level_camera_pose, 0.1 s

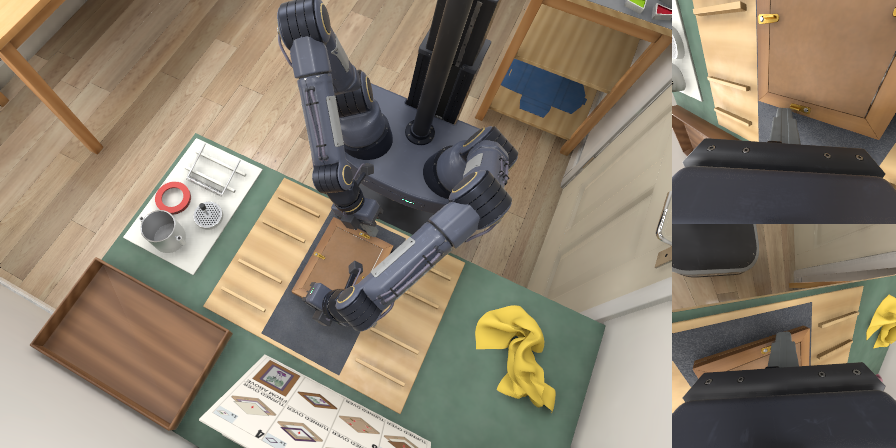R 90 1069 413, 44 87 -23, 77 -50 -40, 0. L -56 1068 231, -44 87 24, 77 50 -40, 0. Base. Camera 1113, 0 93 37, 100 0 0
R523767353544587477577450460000 L486767308456587524577550460000 B500500500

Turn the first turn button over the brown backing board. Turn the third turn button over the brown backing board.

R520767351544587477577450460000 L488767310456587523577550460000
